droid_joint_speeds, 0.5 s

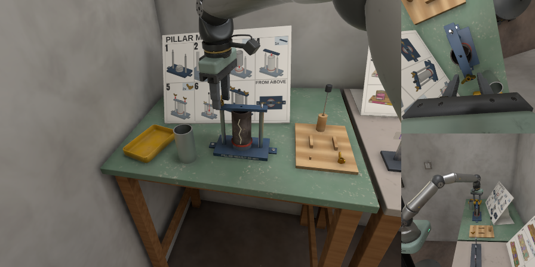R joints -24 44 21 63 -15 75 -34, 572 364 156, 0 0 -100, -97 23 0, 42. Torso joints 437. Camera 8 213 460, 77 30 -57, 29 -95 -11

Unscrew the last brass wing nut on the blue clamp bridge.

[-0.24, -0.03, -0.46, -0.01, 0.33, -0.02, 2.06, 0.61, 0.000]
